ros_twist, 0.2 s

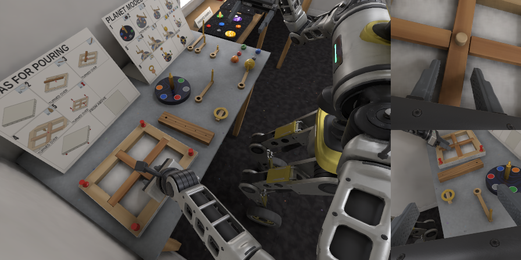R 362 -190 263, 26 85 -46, 95 -30 -1, 110. L 494 358 28, 64 -14 -75, -22 -98 0, 44. Base. Camera 279 489 604, 22 -50 -84, -93 -36 -2

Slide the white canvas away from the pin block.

right_twist: {linear: {x: 0.000, y: 0.000, z: 0.000}, angular: {x: 0.00, y: 0.00, z: 0.00}}
right_gripper: {position: 0.110}
left_twist: {linear: {x: -0.004, y: 0.002, z: -0.001}, angular: {x: 0.00, y: 0.00, z: 0.04}}
left_gripper: {position: 0.004}
cmd_vel: {linear: {x: 0.000, y: 0.000}, angular: {z: 0.00}}
